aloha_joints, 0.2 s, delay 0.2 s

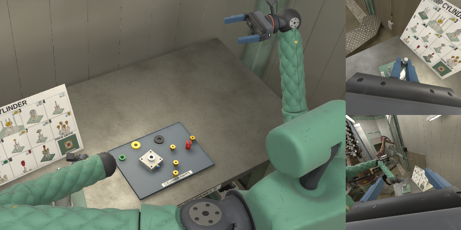R joints 42 18 1 111 -79 86 -24, 731 -159 681, 7 99 -7, 100 -8 -6, 110. L joints 77 68 -111 124 19 -93 -56, 647 487 220, 48 64 -61, 80 -60 0, 14. Torso joints 833. Base. Camera -383 644 1656, 60 -33 -73, -37 -92 12
[1.345, 1.192, -1.936, 2.161, 0.336, -1.629, -0.984, 0.12, 0.736, 0.310, 0.011, 1.941, -1.374, 1.499, -0.420, 1.00, 0.833, 0.000, 0.000, 0.000]

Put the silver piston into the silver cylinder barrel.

[1.296, 1.165, -1.945, 2.119, 0.301, -1.606, -0.945, 0.00, 0.736, 0.310, 0.012, 1.941, -1.374, 1.499, -0.420, 1.00, 0.833, 0.000, 0.000, 0.000]
